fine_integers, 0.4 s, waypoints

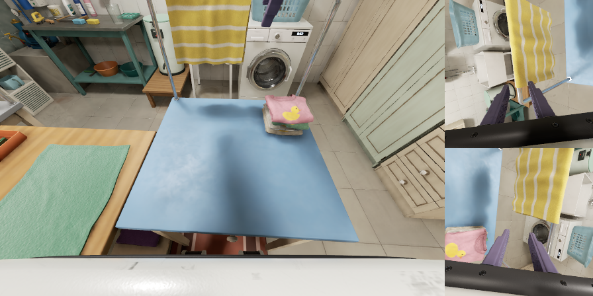R 654 -115 1146, 65 2 -76, 76 -5 65, 44. L 714 154 1213, 76 -10 -64, -64 0 -77, 43. Base. Head 0 52. Camera 145 0 1228, 61 0 -79, 0 -100 0
65356,-11494,114636,18581,17798,7129,4378,71424,15389,121288,-16897,17665,-8947,4276,0,0,0,12,9093

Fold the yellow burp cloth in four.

70087,-6006,121173,17447,16831,8445,4378,71409,15382,121291,-16896,17666,-8951,4276,1,-2,-3,11,9088
